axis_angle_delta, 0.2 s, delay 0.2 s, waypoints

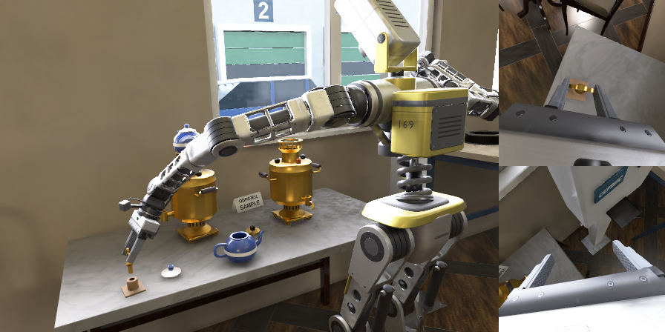R 360 -484 462, 48 -29 -83, -52 -86 0, 110. L 333 744 115, -5 55 -84, 100 9 0, 45. Base. Camera -643 836 565, 87 -45 -22, -47 -88 -6

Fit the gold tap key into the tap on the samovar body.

right position: 0.0 0.0 -0.1; rotation: 0.34 -0.91 0.23 0.2
left position: -0.1 -0.2 0.1; rotation: 0.13 0.49 -0.86 0.2; gripper: 3.5
base: 0.0 0.0 -0.1
